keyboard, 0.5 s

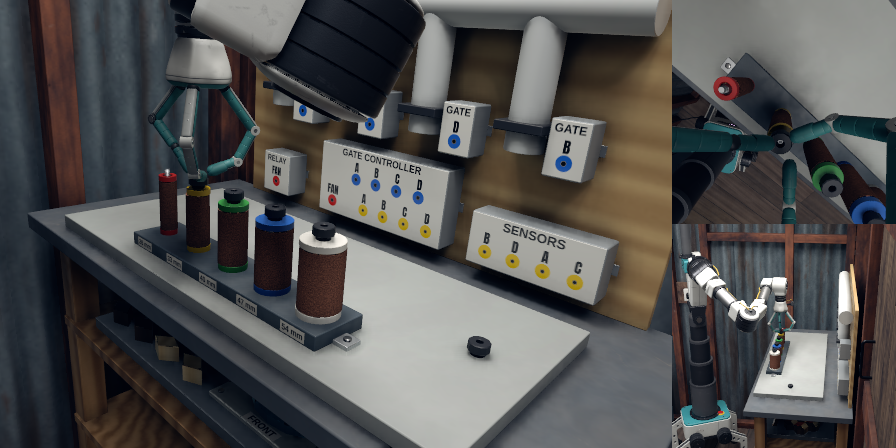R -174 212 721, 0 100 1, 87 1 -50, 24, tips 0 -18 166, 20 2 167, -12 14 167. Base. Camera 1196, 2 32 95, 100 -7 0

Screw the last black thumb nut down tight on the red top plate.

> d85 r18 s47 q43 z13 thumb 0 -7 1 index 2 9 0 middle -9 -1 0
